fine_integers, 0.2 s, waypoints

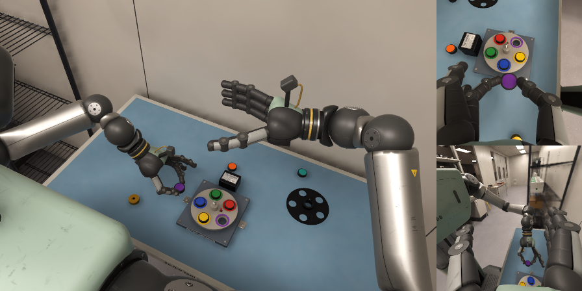R 447 -119 483, -26 96 -9, 96 26 -2, 126, tips 0 -75 145, 23 74 147, 0 74 147, -23 74 147. L 486 27 111, 9 -66 -75, -99 -13 0, 25, tips 0 22 144, 23 -78 145, 0 -21 146, -23 -79 145. Base. Camera 13 -297 929, 61 26 -75, 43 -90 4
44683,-11902,48310,-10747,-13878,-9608,12610,0,-7531,14509,2303,7362,14674,0,7362,14674,-2303,7362,14674,48596,2698,11067,19294,-16986,7323,2466,0,2181,14439,2303,-7765,14487,0,-2055,14609,-2303,-7889,14492,0,0,0

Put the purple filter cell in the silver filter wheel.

44698,-11947,48315,-10752,-13886,-9607,12610,0,-7528,14510,2303,7361,14675,0,7361,14675,-2303,7360,14675,48811,-2173,10676,17719,-18251,6712,973,0,1351,14161,2303,-7856,14506,0,-948,14262,-2303,-7856,14508,-3,20,4
